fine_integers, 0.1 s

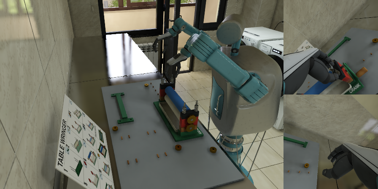R 460 -357 246, 18 21 -96, 97 -20 14, 37, tips 15 21 125, 21 73 126, 4 73 125. L 406 -49 199, 3 2 -100, -96 -26 -4, 29, tips 15 -25 124, 21 -68 125, 4 -69 125. Base. Camera 560 1052 713, 2 -87 -50, -100 -1 -2
45976,-35718,24640,-23619,-19501,-4239,3688,1477,2104,12468,2139,7305,12580,403,7278,12528,40625,-4941,19946,-24661,18874,-242,2858,1525,-2509,12437,2112,-6849,12530,399,-6887,12513,0,0,0

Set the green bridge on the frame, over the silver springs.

48467,-32226,23030,-23294,-19916,-3843,4608,1483,1602,12464,2136,7746,12596,406,7702,12524,40528,-4836,23446,-24675,18853,-260,2846,1495,-2439,12438,2108,-6857,12528,405,-6815,12504,9,0,-1
